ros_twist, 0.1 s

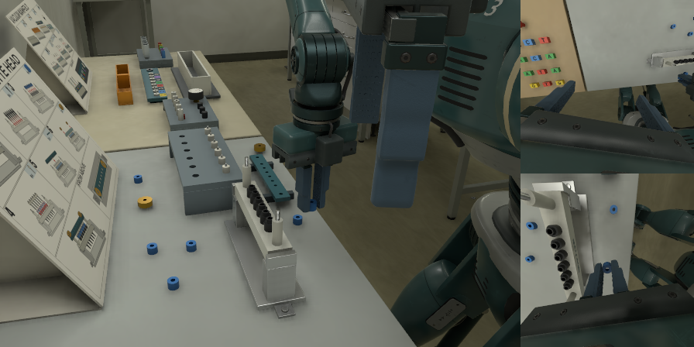R 294 16 100, 0 0 -100, -85 -52 0, 16. L 272 351 342, 0 0 -100, 0 -100 0, 110. Base. Camera 325 633 458, 7 -89 -46, -100 -7 0

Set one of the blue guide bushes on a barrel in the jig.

right_twist: {linear: {x: 0.169, y: -0.066, z: 0.113}, angular: {x: 0.04, y: -0.02, z: -0.38}}
right_gripper: {position: 0.000}
left_twist: {linear: {x: 0.000, y: 0.000, z: 0.000}, angular: {x: 0.00, y: 0.00, z: 0.00}}
left_gripper: {position: 0.110}
cmd_vel: {linear: {x: 0.000, y: 0.000}, angular: {z: 0.00}}
